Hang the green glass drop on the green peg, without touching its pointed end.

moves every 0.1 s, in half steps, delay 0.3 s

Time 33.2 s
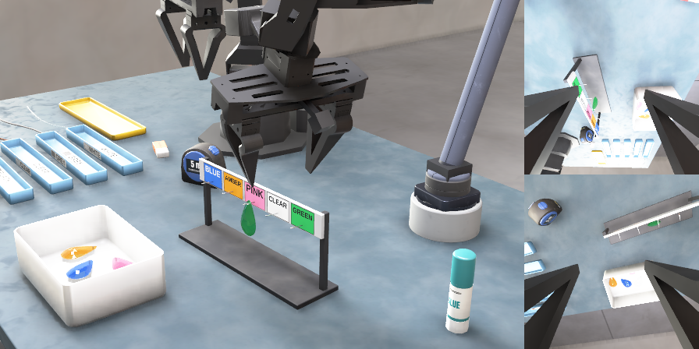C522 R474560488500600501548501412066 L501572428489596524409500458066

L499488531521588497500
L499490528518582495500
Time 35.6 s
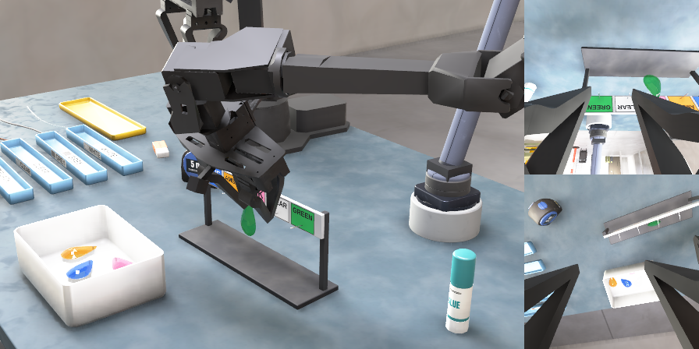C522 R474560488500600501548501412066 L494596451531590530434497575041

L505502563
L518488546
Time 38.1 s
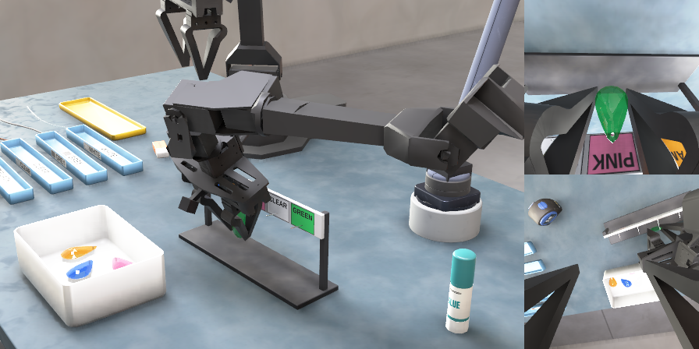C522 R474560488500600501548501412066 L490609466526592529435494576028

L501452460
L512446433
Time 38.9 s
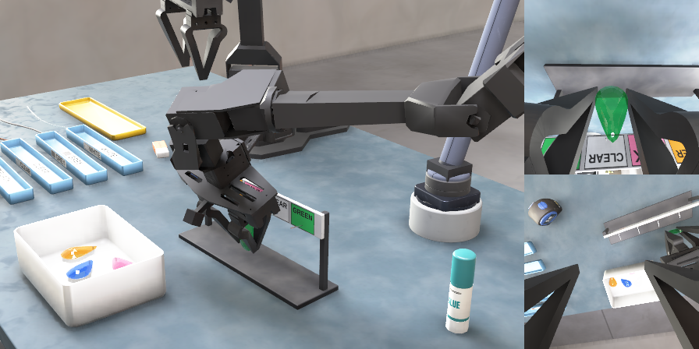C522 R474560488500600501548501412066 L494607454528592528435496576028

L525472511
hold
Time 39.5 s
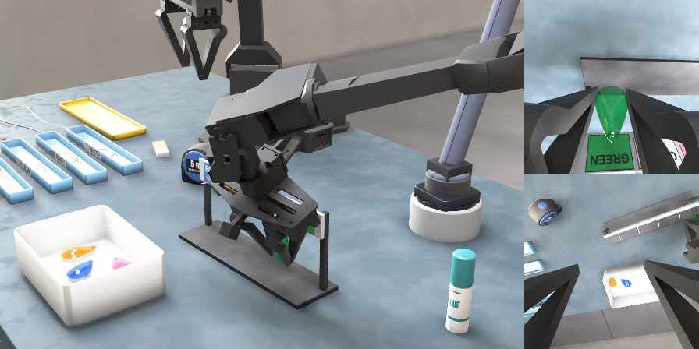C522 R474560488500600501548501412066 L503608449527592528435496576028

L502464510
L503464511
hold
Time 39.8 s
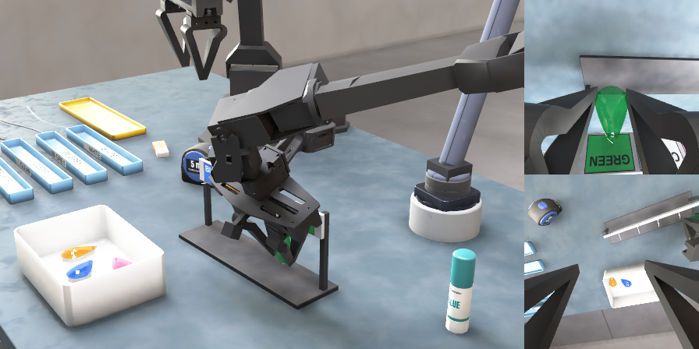C522 R474560488500600501548501412066 L504608449527592528435496576028

L501464511
hold
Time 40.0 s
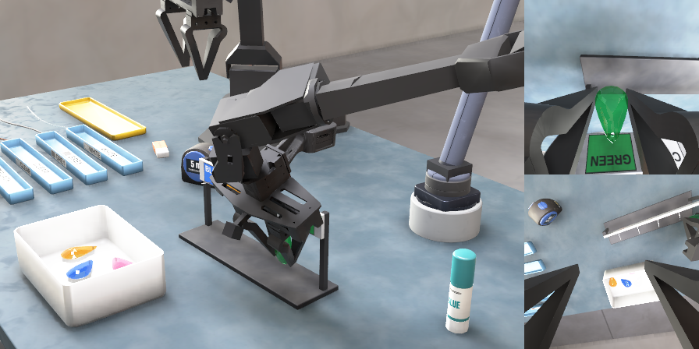C522 R474560488500600501548501412066 L504608449527592528435496576028

hold
hold
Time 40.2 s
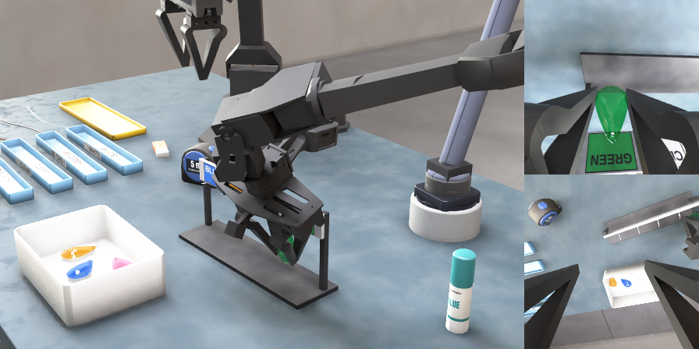C522 R474560488500600501548501412066 L505608449527592528435496576028

L496466507
L498468509
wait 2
L499466510
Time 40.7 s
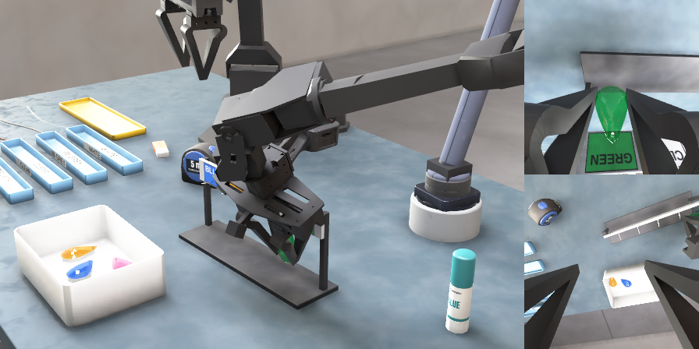C522 R474560488500600501548501412066 L505608450527592528435496576028

hold
hold
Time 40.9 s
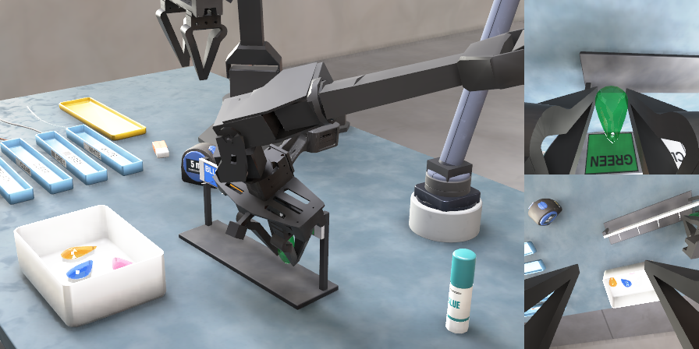C522 R474560488500600501548501412066 L505609450527592528435496576028

hold
hold
L499466510
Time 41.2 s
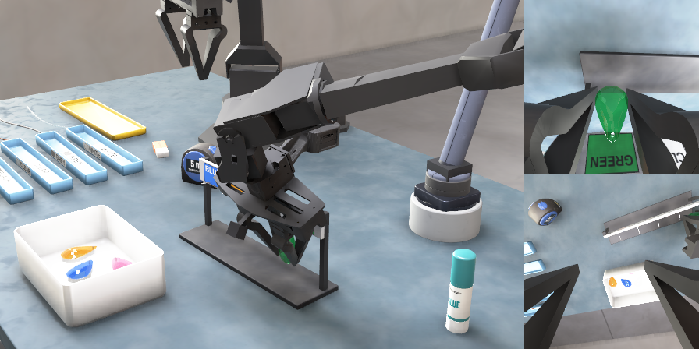C522 R474560488500600501548501412066 L505609450527592528435496576028

L502466513
L505466515
L505466518
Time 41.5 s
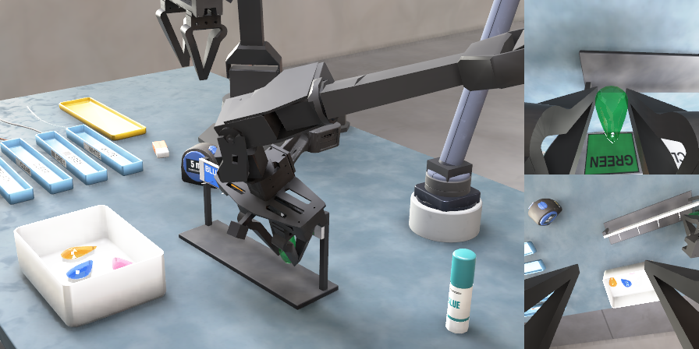C522 R474560488500600501548501412066 L505609450527592528435496576028

L507466517
L505468515
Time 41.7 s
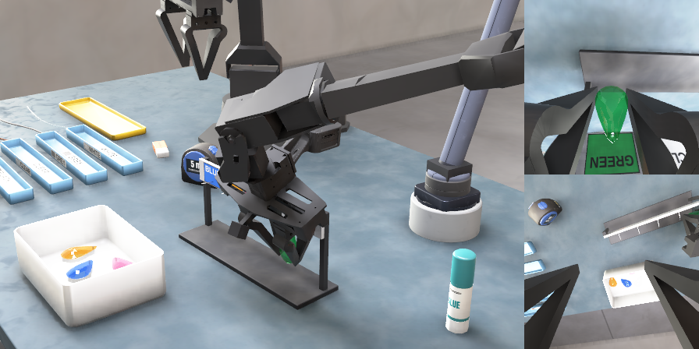C522 R474560488500600501548501412066 L506609450527592528435496576028

hold
hold
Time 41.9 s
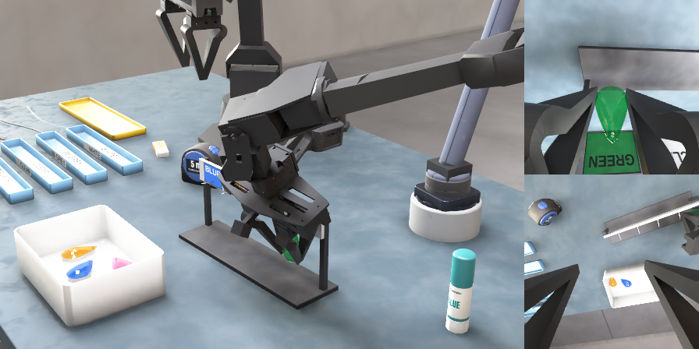C522 R474560488500600501548501412066 L506609451527592528435496576028

hold
hold
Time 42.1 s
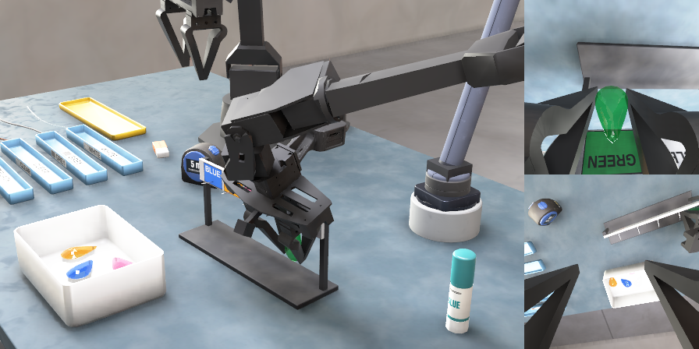C522 R474560488500600501548501412066 L507609452527592528435496576028

L495482503502500504500
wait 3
L496482504503500503513
hold
hold
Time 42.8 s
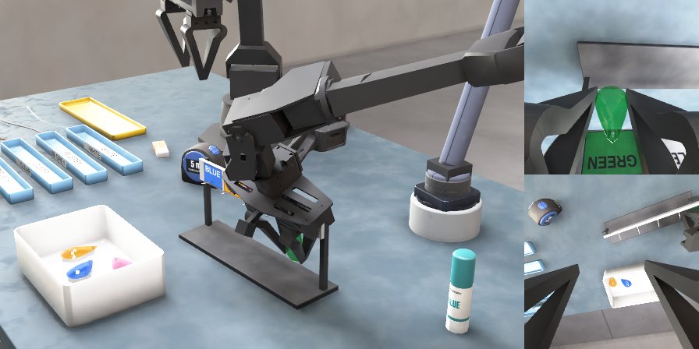C522 R474560488500600501548501412066 L507609452527592528435496576028

hold
hold
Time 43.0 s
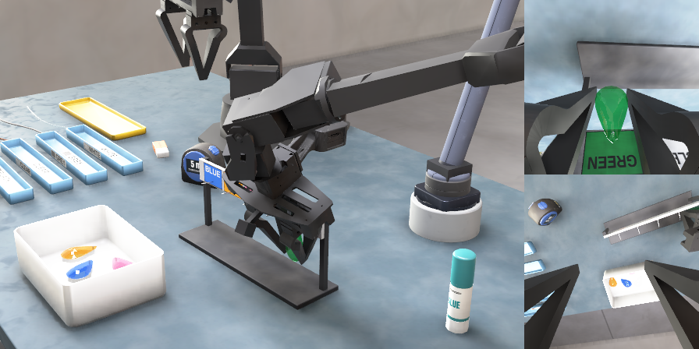C522 R474560488500600501548501412066 L507609452527592528435496576038

hold
L490478502503500505500
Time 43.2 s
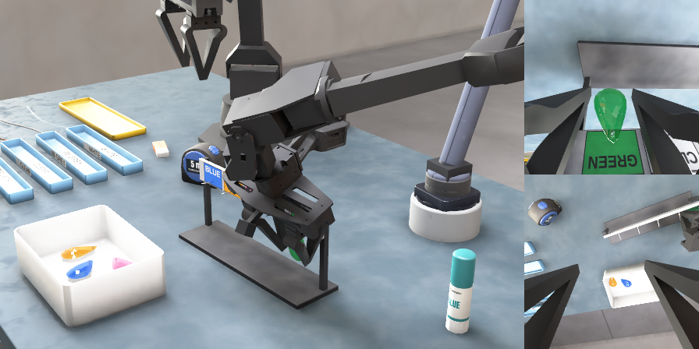C522 R474560488500600501548501412066 L507609452527592528435497576041

L483468495505498507500
L470456486
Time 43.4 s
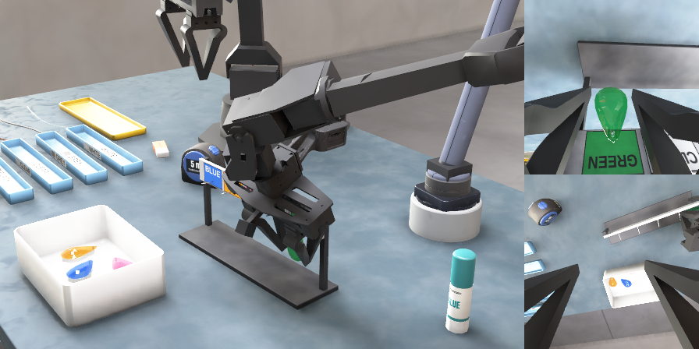C522 R474560488500600501548501412066 L507609452527592528435497576041

L450446471
L435438458505498507525
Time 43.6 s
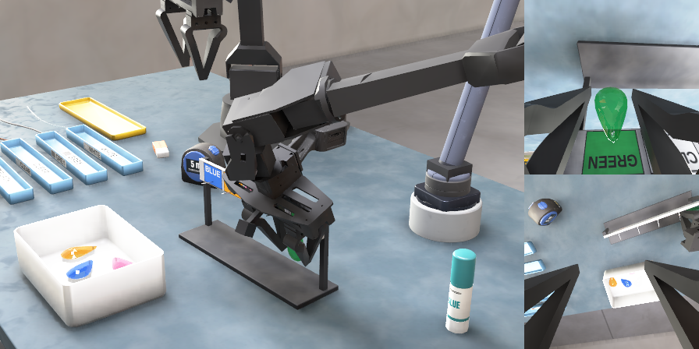C522 R474560488500600501548501412066 L507609452527592528435496576041

L431438448
L434442448
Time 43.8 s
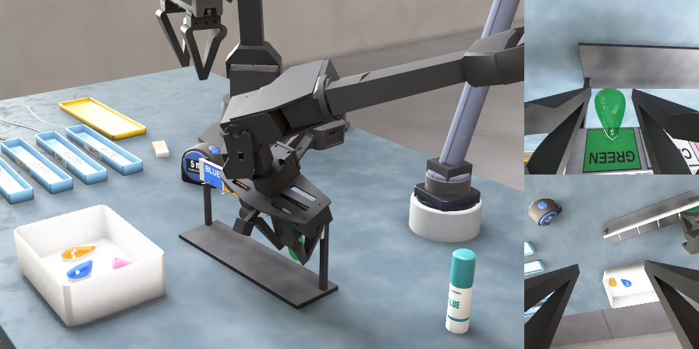C522 R474560488500600501548501412066 L506608451527592528435496576041

L447444457
L462452471
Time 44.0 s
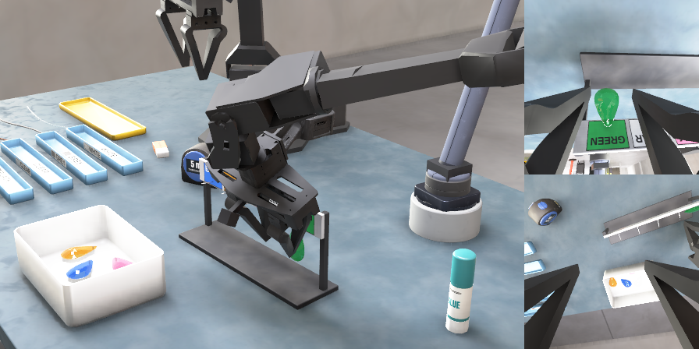C522 R474560488500600501548501412066 L500603446526592529435494575051

L478464486
hold
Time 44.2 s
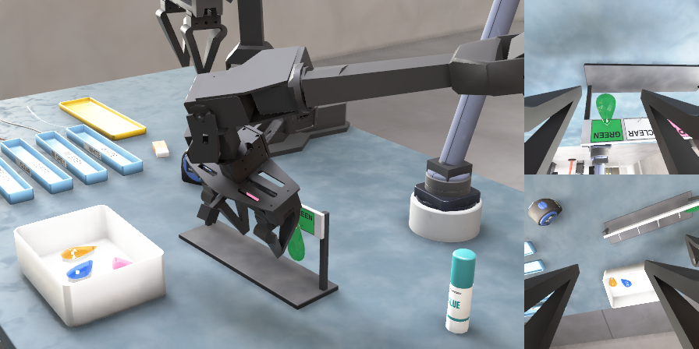C522 R474560488500600501548501412066 L496600443525592529434494575064

hold
hold
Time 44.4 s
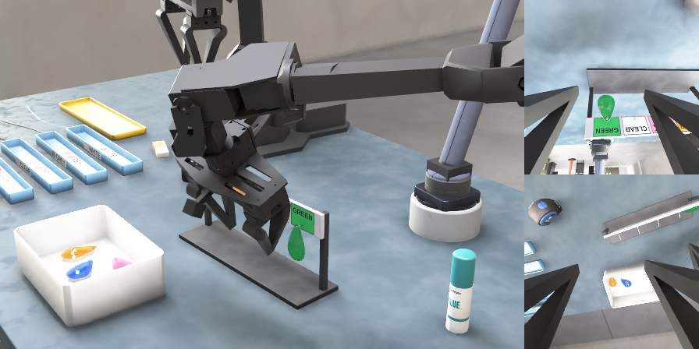C522 R474560488500600501548501412066 L494597441525592529434494575066

hold
hold
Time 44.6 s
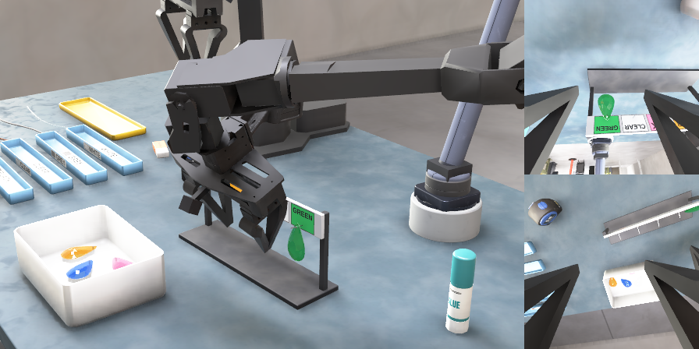C522 R474560488500600501548501412066 L493596440526592529434494575066

hold
hold
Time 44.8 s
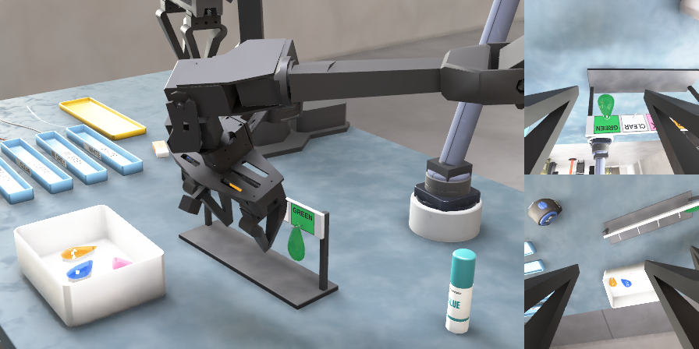C522 R474560488500600501548501412066 L493596440526592529434494575066

hold
hold
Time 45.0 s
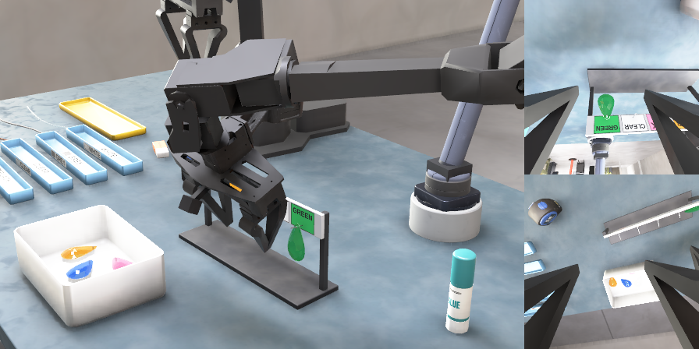C522 R474560488500600501548501412066 L493596440526592529434494575066

hold
hold
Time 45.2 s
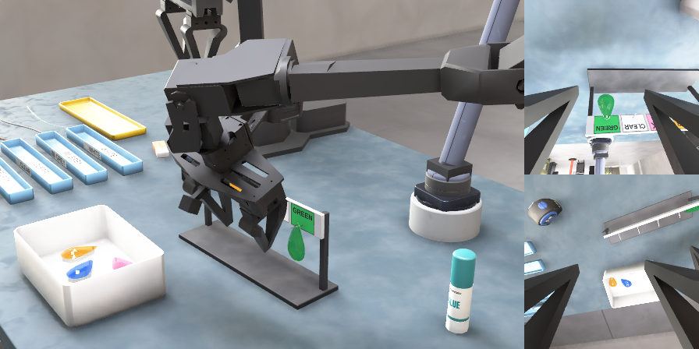C522 R474560488500600501548501412066 L493596440526592529434494575066

hold
hold
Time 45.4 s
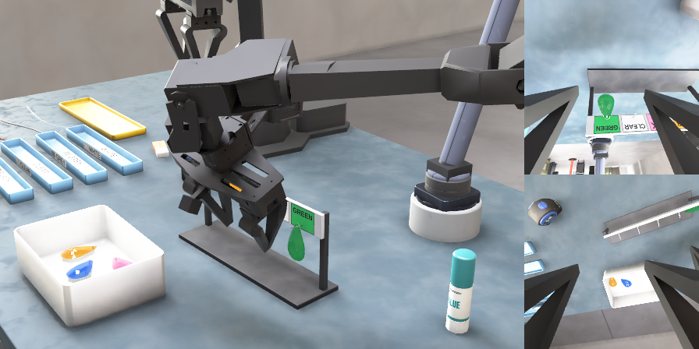C522 R474560488500600501548501412066 L493596440526592529434494575066

done
